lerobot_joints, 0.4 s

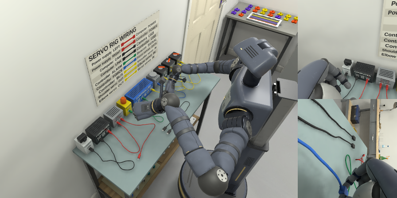R joints 25 47 -35 104 93 -60 -109, 500 -149 53, 58 33 -74, -50 87 0, 2, tips 15 35 124, 17 59 125, 7 45 63, -10 42 56, -22 41 51. L joints 143 72 -117 124 -97 68 -92, 500 261 382, 22 -41 -88, -91 -42 -3, 9, tips 16 -30 124, 15 -64 125, 6 -43 74, -10 -40 66, -22 -39 59. Torso joints 705. Base. Camera 250 878 1172, 22 -65 -73, -95 -33 0
{"right_j1.pos": 25.4, "right_j2.pos": 47.1, "right_j3.pos": -35.0, "right_j4.pos": 104.2, "right_j5.pos": 92.9, "right_j6.pos": -60.2, "right_j7.pos": -109.2, "right_grip.pos": 2, "right_thumb_x.pos": 15.3, "right_thumb_y.pos": 35.0, "right_thumb_z.pos": 123.7, "right_index_x.pos": 16.8, "right_index_y.pos": 59.4, "right_index_z.pos": 125.1, "right_middle_x.pos": 6.8, "right_middle_y.pos": 44.5, "right_middle_z.pos": 63.2, "right_ring_x.pos": -10.3, "right_ring_y.pos": 41.6, "right_ring_z.pos": 56.3, "right_little_x.pos": -21.6, "right_little_y.pos": 40.7, "right_little_z.pos": 51.5, "left_j1.pos": 142.9, "left_j2.pos": 71.6, "left_j3.pos": -117.2, "left_j4.pos": 123.5, "left_j5.pos": -97.4, "left_j6.pos": 67.9, "left_j7.pos": -91.9, "left_grip.pos": 9, "left_thumb_x.pos": 15.6, "left_thumb_y.pos": -29.5, "left_thumb_z.pos": 123.9, "left_index_x.pos": 15.5, "left_index_y.pos": -64.1, "left_index_z.pos": 125.2, "left_middle_x.pos": 6.1, "left_middle_y.pos": -43.1, "left_middle_z.pos": 74.0, "left_ring_x.pos": -10.0, "left_ring_y.pos": -40.1, "left_ring_z.pos": 65.9, "left_little_x.pos": -21.6, "left_little_y.pos": -39.3, "left_little_z.pos": 59.4, "t1.pos": 704.7, "forward.pos": 0.0, "left.pos": 0.0, "turn_left.pos": 0.0}

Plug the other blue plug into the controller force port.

{"right_j1.pos": 24.7, "right_j2.pos": 49.4, "right_j3.pos": -33.2, "right_j4.pos": 115.5, "right_j5.pos": 70.3, "right_j6.pos": -50.7, "right_j7.pos": -74.2, "right_grip.pos": 0, "right_thumb_x.pos": 19.1, "right_thumb_y.pos": 62.4, "right_thumb_z.pos": 111.2, "right_index_x.pos": 21.3, "right_index_y.pos": 31.4, "right_index_z.pos": 111.0, "right_middle_x.pos": 6.8, "right_middle_y.pos": 44.6, "right_middle_z.pos": 63.1, "right_ring_x.pos": -10.4, "right_ring_y.pos": 42.7, "right_ring_z.pos": 55.6, "right_little_x.pos": -21.4, "right_little_y.pos": 41.1, "right_little_z.pos": 51.0, "left_j1.pos": 142.9, "left_j2.pos": 71.5, "left_j3.pos": -117.2, "left_j4.pos": 123.4, "left_j5.pos": -97.4, "left_j6.pos": 67.8, "left_j7.pos": -91.9, "left_grip.pos": 10, "left_thumb_x.pos": 16.0, "left_thumb_y.pos": -30.0, "left_thumb_z.pos": 123.9, "left_index_x.pos": 15.4, "left_index_y.pos": -63.9, "left_index_z.pos": 125.1, "left_middle_x.pos": 5.9, "left_middle_y.pos": -43.3, "left_middle_z.pos": 73.6, "left_ring_x.pos": -10.0, "left_ring_y.pos": -40.0, "left_ring_z.pos": 65.5, "left_little_x.pos": -21.4, "left_little_y.pos": -39.2, "left_little_z.pos": 59.6, "t1.pos": 704.6, "forward.pos": 0.0, "left.pos": 0.0, "turn_left.pos": 0.0}
